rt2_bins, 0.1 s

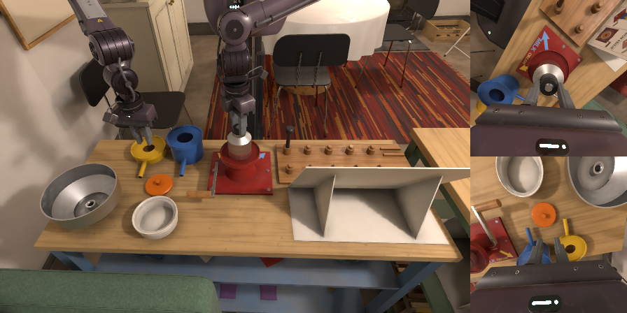R 464 -334 171, 0 0 -100, -20 -98 0, 22. L 448 -43 197, 0 1 -100, 86 50 0, 35. Base. Camera 1072 -38 691, -71 -2 -70, 1 100 -4

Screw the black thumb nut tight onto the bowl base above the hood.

0 128 128 128 128 128 128 204 128 128 128 128 128 103 198 128 128 128
